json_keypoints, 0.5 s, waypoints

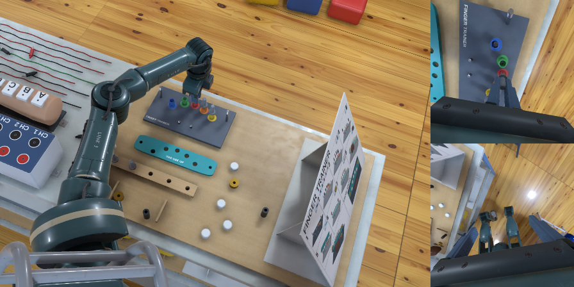R 335 -109 328, 0 0 -100, 0 -100 0, 110. L 424 659 76, 0 1 -100, 65 76 1, 10. Base. Camera 150 -115 1217, 21 45 -87, 95 -31 7
{"right": {"points": [334.9, -109.4, 447.6, 335.0, -44.2, 327.7, 334.8, -174.2, 327.5]}, "left": {"points": [424.1, 657.7, 196.0, 434.2, 671.0, 76.2, 414.5, 647.8, 75.8]}, "base": [0.0, 0.0, 0.000]}

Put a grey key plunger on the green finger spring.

{"right": {"points": [335.3, -109.0, 447.6, 335.2, -43.8, 327.7, 335.0, -173.8, 327.5]}, "left": {"points": [424.3, 658.8, 198.3, 439.3, 676.8, 78.5, 409.8, 642.1, 78.2]}, "base": [0.0, -0.1, 0.000]}
